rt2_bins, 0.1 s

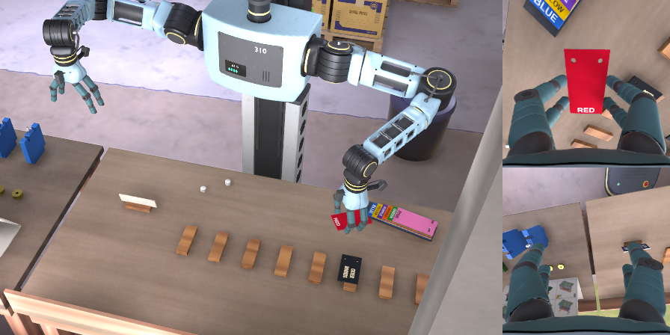R 388 -413 265, 0 0 -100, 0 100 0, 112, tips 19 -66 131, 19 66 131, -19 66 131, -19 -66 131. L 340 390 70, 1 -1 -100, 78 63 0, 51, tips 19 34 131, 19 -33 131, -19 -33 131, -19 34 131. Base. Camera 1420 551 1352, -64 -27 -72, -39 92 0

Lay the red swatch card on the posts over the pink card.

0 128 128 128 128 128 128 0 128 128 128 128 128 128 128 128 128 128 128 128 120 139 128 128 128 114 172 128 128 128 128 128 128 128 128 128 128 128 128 128 128 128
